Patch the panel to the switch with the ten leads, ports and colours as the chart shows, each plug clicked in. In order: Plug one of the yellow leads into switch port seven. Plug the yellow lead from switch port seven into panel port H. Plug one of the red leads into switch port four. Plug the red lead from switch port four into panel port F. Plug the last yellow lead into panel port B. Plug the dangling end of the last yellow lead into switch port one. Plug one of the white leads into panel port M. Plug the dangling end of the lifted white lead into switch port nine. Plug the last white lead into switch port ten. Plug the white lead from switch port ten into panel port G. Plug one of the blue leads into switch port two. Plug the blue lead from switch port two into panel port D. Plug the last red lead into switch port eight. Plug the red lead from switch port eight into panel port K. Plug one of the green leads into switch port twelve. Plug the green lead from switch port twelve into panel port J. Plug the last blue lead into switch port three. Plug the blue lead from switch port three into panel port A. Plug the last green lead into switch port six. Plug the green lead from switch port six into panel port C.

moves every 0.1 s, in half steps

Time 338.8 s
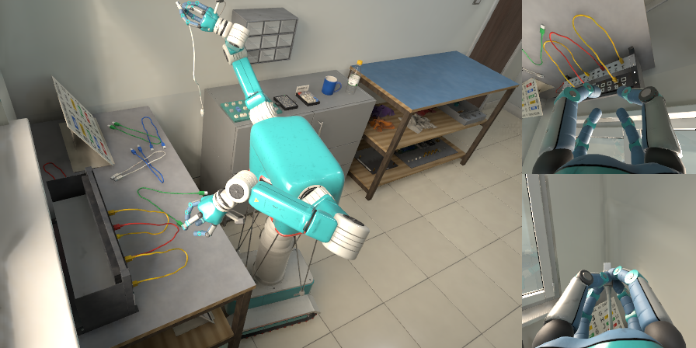C541 R450619600406472519494568573003t500498620i506500622m500514622r484500622e499675650 L481710427443582501557541428036t500525623i525500623m500475623r475500623e579675400

hold
hold
hold
hold
hold
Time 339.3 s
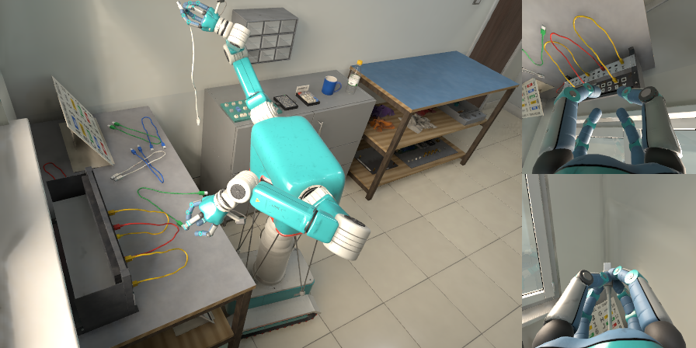C541 R450619600406472519494568573003t500498620i506500622m500514622r484500622e500675650 L482710427443582502556541428036t500525623i525500623m500475623r475500623e580675400

hold
hold
B500500500
hold
hold
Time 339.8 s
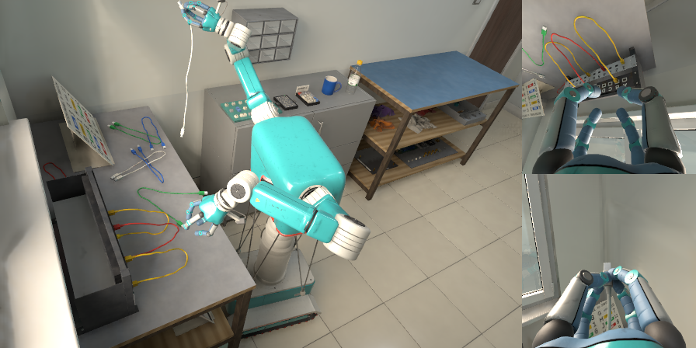C541 R452619601406472519495568573003t500498620i506500622m500514622r484500622e501675650 L482710428443582502556541428036t500525623i525500623m500475623r475500623e580675400

hold
R497498496 L501498498
hold
L504496500
hold
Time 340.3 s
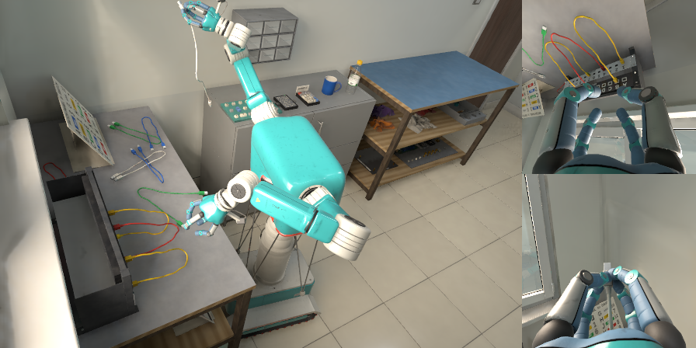C541 R451619600406472519495568573003t500498620i506500622m500514622r484500622e500675650 L482710427443582502556541428036t500525623i525500623m500475623r475500623e579675400

R500498500
hold
hold
hold
hold
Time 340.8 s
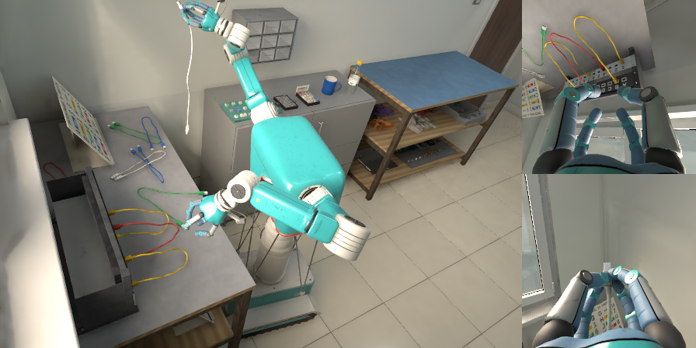C541 R450619600406472519495568573003t500498620i506500622m500514622r484500622e500675650 L482710427443582502556541428036t500525623i525500623m500475623r475500623e580675400

hold
R504498502
L499498502
R503498504
hold
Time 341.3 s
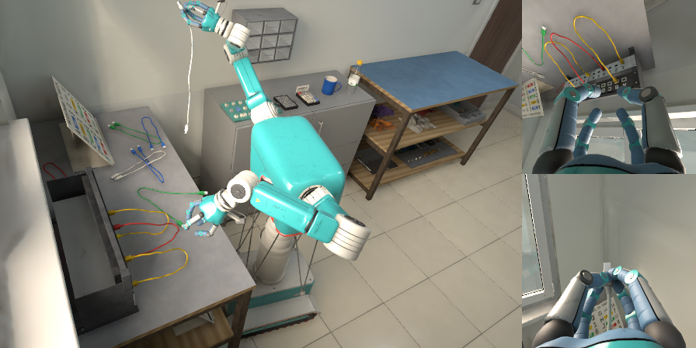C541 R451619600406472519495568573003t500498620i506500622m500514622r484500622e500675650 L482710427443582502556541428036t500525623i525500623m500475623r475500623e580675400

hold
hold
hold
hold
hold
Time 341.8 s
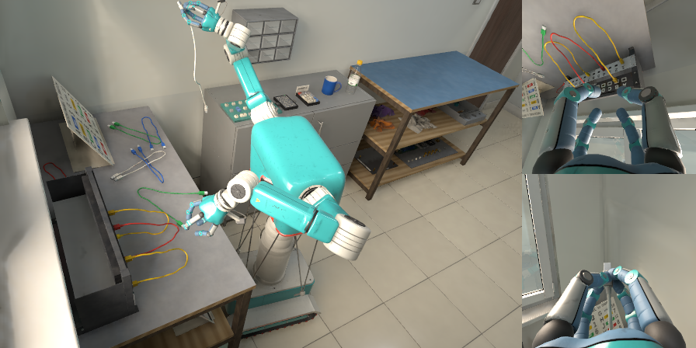C541 R451619600406472519494568573003t500498620i506500622m500514622r484500622e500675650 L482710427443582502556541428036t500525623i525500623m500475623r475500623e580675400

R500496482 L497500519
R497496461500498500500 L495506542500498504500
R491498428500494500500 L490514573499496506500e470484512
R489498401500492500500 L487518603500494509500
R485496381500492500500 L482522621499492511500
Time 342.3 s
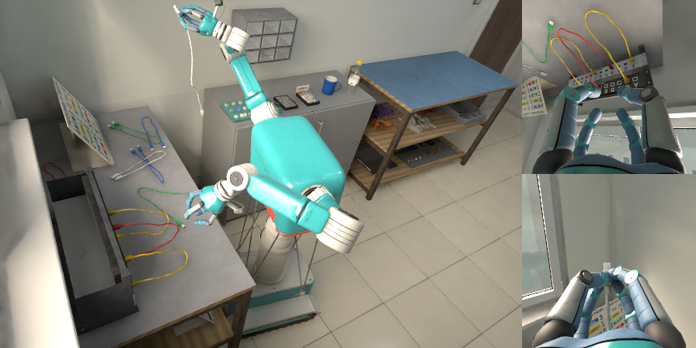C541 R449619585405472515492568573003t500498620i506500622m500514622r484500622e495669641 L479713442439579500557543430036t500525623i525500623m500475623r475500623e573671404

R485498372500492500500 L483524628499492511500
R485498372499490502500 L482522630499494511500e424442576
R486496370499490502500 L482522630501494512500e422444593
R488496371500490500500e486470397 L479520623502494510500e421454599
R488496371502490501500 L474518615500494509500e423468600
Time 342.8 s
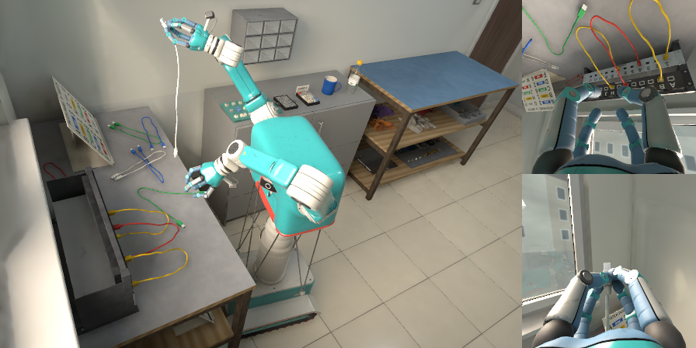C541 R444619550404472507486568572003t500498620i506500622m500514622r484500622e487659614 L473720477432573495556548432036t500525623i525500623m500475623r475500623e552656426

R488496371502490501500 L463512596e431484589
R486498370500492500500t500515489i472500477m500473481r529500481 L456506574501498503500e445498571
R485498368500492500500t500517487i469500473m500470478r532500477 L461500547e461502547
R488498367502490501500t500515489i472500477m500473481r529500480 L474496530
R488496371501490503500t500517487i469500473m500470478r532500477 L488494516
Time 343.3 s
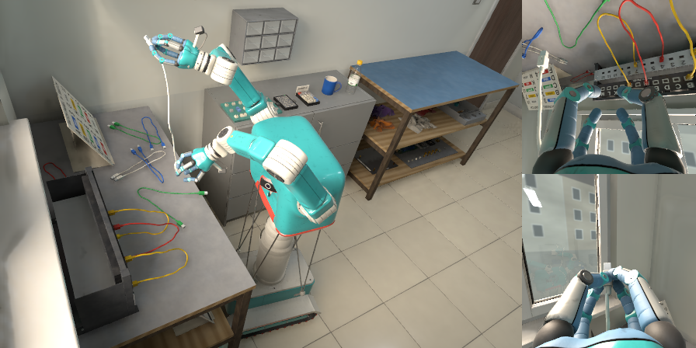C541 R440619514404473500480568571003t500498620i506500622m500514622r484500622e487657583 L463722495430571493556549434036t500525623i525500623m500475623r475500623e539655443

R486496375500490500500t500519484i467500469m500467474r535500473
R488496385500490500500t500520483i466500467m500466472r536500471
R492496404500492500500
R495496435499494502500
R497496461 L502498501
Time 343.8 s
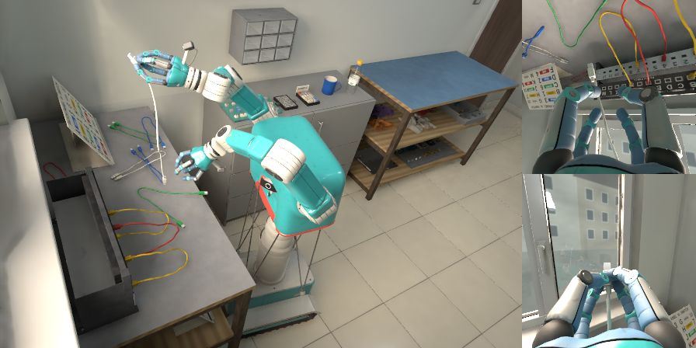C541 R437619486404473493475568569002t500498620i506500622m500514622r484500622e495664555 L463721495430571494556550434036t500525623i525500623m500475623r475500623e538655444

R499496484500498500500t500518486i468500471m500469475r533500475
R502496496t500513491i474500480m500475483r527500483
hold
hold
Ri474500479
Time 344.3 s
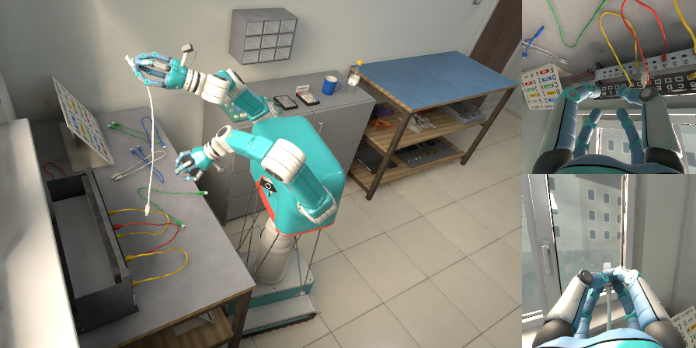C541 R437619483404473492475568569002t500498620i506500622m500514622r484500622e497665552 L463722496430571494556550434036t500525623i525500623m500475623r475500623e538655444

hold
hold
hold
hold
hold
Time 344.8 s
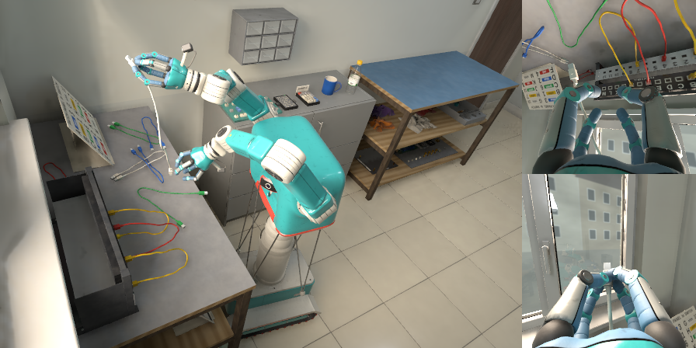C541 R437619483404473492475568569002t500498620i506500622m500514622r484500622e497665553 L463722496430571494556550434036t500525623i525500623m500475623r475500623e538655444

hold
hold
hold
hold
hold
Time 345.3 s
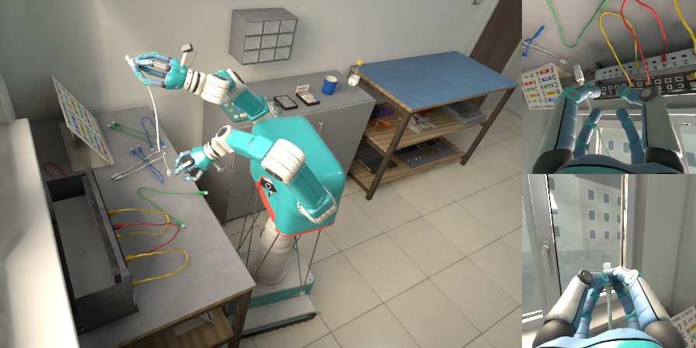C541 R437619483404473492475568569002t500498620i506500622m500514622r484500622e497665553 L463722496430571494556550434036t500525623i525500623m500475623r475500623e538655444

hold
hold
hold
hold
hold
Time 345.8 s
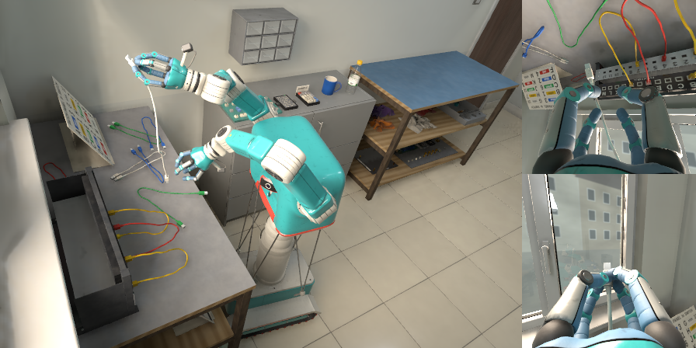C541 R437619483404473492475568569002t500498620i506500622m500514622r484500622e497665553 L463722496430571494556550434036t500525623i525500623m500475623r475500623e538655444

hold
hold
hold
hold
hold
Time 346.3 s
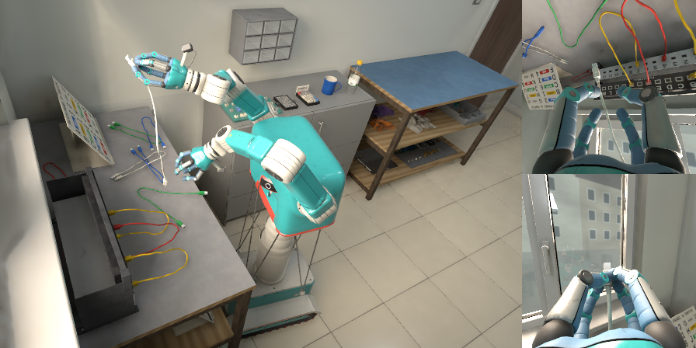C541 R437619483404473492475568569002t500498620i506500622m500514622r484500622e497665553 L463722496430571494556550434036t500525623i525500623m500475623r475500623e538655444

hold
hold
hold
hold
hold
